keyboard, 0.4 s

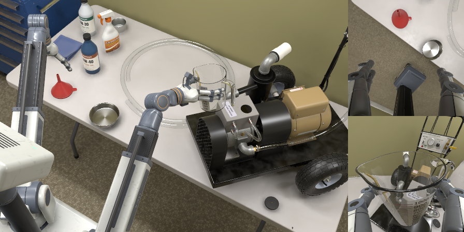R 166 1039 961, 77 28 58, 64 -24 -73, 112, tips 0 -69 146, 12 61 147, -12 60 147. L -486 1198 1190, 0 100 0, 100 0 4, 126, tips 0 75 145, 12 -74 147, -12 -74 147. Camera 1554, 3 79 62, 100 -4 0

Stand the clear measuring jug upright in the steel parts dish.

R> a83 f20 w37 i4 q6 j6 x15
